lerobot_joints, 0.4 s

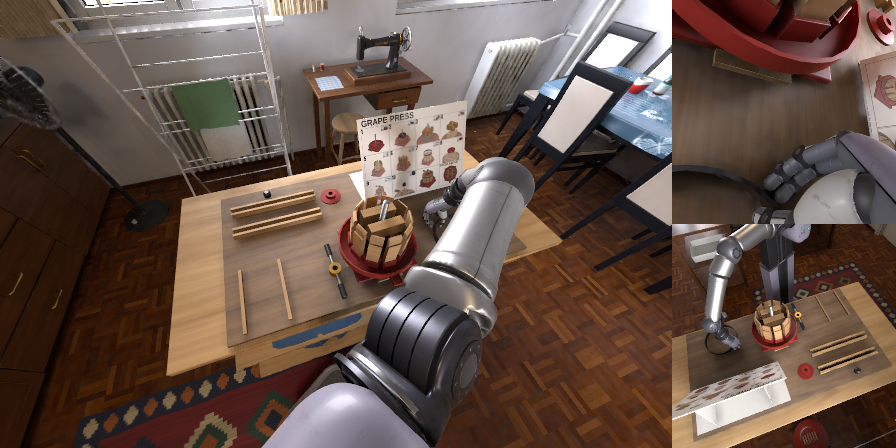R joints 147 79 -45 53 7 -50 -104, 197 -643 36, -33 -10 -94, 89 29 -35, 13, tips 13 27 105, 20 53 105, 6 53 106, -8 33 55. Torso joints 820. Base. Head -46 53. Camera 101 -57 684, 42 -43 -80, -72 -70 0
{"j1.pos": 147.1, "j2.pos": 78.5, "j3.pos": -45.5, "j4.pos": 52.9, "j5.pos": 7.2, "j6.pos": -50.0, "j7.pos": -104.3, "grip.pos": 16, "thumb_x.pos": 12.7, "thumb_y.pos": 27.0, "thumb_z.pos": 104.6, "index_x.pos": 19.8, "index_y.pos": 52.8, "index_z.pos": 105.4, "middle_x.pos": 5.6, "middle_y.pos": 52.8, "middle_z.pos": 105.5, "ring_x.pos": -8.0, "ring_y.pos": 33.4, "ring_z.pos": 55.4, "t1.pos": 820.0, "forward.pos": 0.0, "left.pos": 0.0, "turn_left.pos": 0.0, "pan.pos": -45.7, "tilt.pos": 53.0}

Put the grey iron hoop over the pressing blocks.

{"j1.pos": 145.8, "j2.pos": 80.3, "j3.pos": -42.5, "j4.pos": 51.7, "j5.pos": 4.8, "j6.pos": -49.7, "j7.pos": -103.4, "grip.pos": 16, "thumb_x.pos": 12.7, "thumb_y.pos": 26.1, "thumb_z.pos": 104.9, "index_x.pos": 19.9, "index_y.pos": 52.4, "index_z.pos": 105.4, "middle_x.pos": 5.6, "middle_y.pos": 52.0, "middle_z.pos": 105.6, "ring_x.pos": -8.0, "ring_y.pos": 33.5, "ring_z.pos": 55.4, "t1.pos": 820.0, "forward.pos": 0.2, "left.pos": -0.2, "turn_left.pos": 0.0, "pan.pos": -45.7, "tilt.pos": 53.0}
